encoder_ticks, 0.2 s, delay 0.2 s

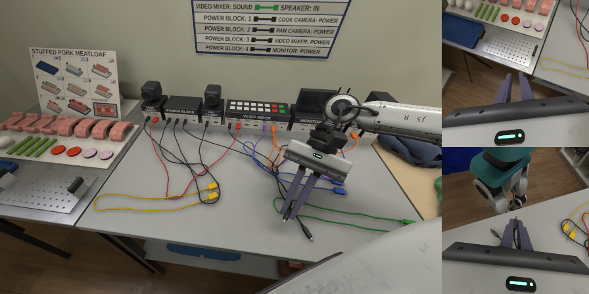R joints 67 84 -79 120 -60 82 -93, 264 -257 88, -34 51 -79, 83 55 0, 11. L joints 92 86 -85 129 -106 74 45, 452 360 166, 50 0 -87, 0 -100 0, 20. Torso joints 392. Base. Head -22 45. Camera 146 -30 504, 66 -26 -71, -37 -93 0
2815,3001,1154,3410,1369,2980,991,11,3093,3028,1085,3515,840,2885,2558,20,392,0,0,2048,1802,2559

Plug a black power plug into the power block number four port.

2791,3113,1172,3526,1342,2731,1309,0,3093,3027,1085,3514,839,2886,2559,20,392,0,0,2048,1803,2559
